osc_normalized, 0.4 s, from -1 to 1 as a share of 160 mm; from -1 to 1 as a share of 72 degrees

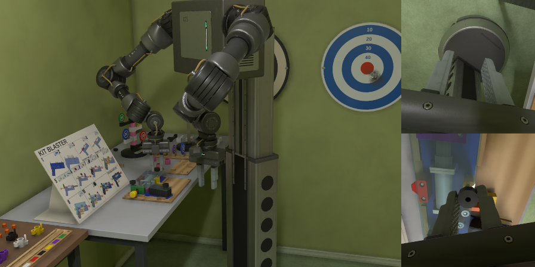R 193 -246 84, 0 0 -100, -87 49 0, 24. L 250 250 181, 0 0 -100, 42 -91 0, 37. Base. Camera 992 1447 716, -50 -83 -25, -85 52 -3

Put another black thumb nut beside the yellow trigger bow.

[0.002, 0.001, -0.097, -0.001, 0.000, -0.014, 0.74, 0.000, 0.000, 0.000, 0.000, 0.000, 0.000, 0.32, 0.000, 0.000, 0.000]
